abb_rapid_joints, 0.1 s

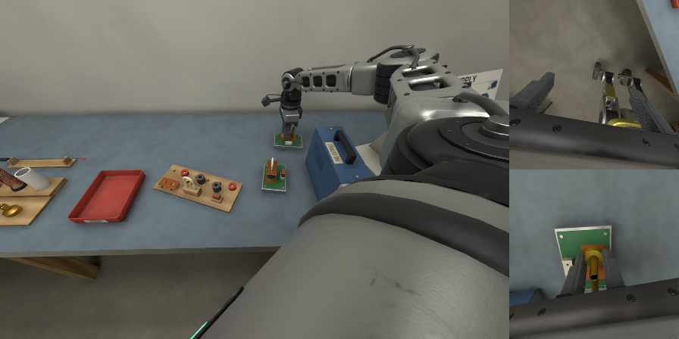R joints 79 71 -100 68 -86 70 -54, 430 -536 39, 0 0 -100, 77 -64 0, 24. L joints -9 123 27 121 126 -86 41, 323 291 314, 0 0 -100, 0 -100 0, 110. Torso joints 473. Base. Head -43 49. Camera 96 -53 484, 48 -45 -75, -69 -73 0
T_ROB_R: MoveAbsJ [79.2,71.4,-99.6,68.1,-85.8,70.3,-54.3], vmax, fine, tool0;
T_ROB_R: g_MoveTo 23.5;
T_ROB_L: MoveAbsJ [-9.1,123.2,27.3,121.3,126.0,-85.5,40.7], vmax, fine, tool0;
T_ROB_L: g_MoveTo 110.0;
Set_torso [473.4];
Set_base [0.0,0.0,0.0];
Set_head [-43.4,48.9];

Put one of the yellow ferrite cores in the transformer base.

T_ROB_R: MoveAbsJ [79.1,71.5,-99.6,68.2,-85.8,70.2,-54.3], vmax, fine, tool0;
T_ROB_R: g_MoveTo 38.5;
T_ROB_L: MoveAbsJ [-9.1,123.2,27.3,121.3,126.0,-85.6,40.7], vmax, fine, tool0;
Set_base [0.0,0.1,0.0];
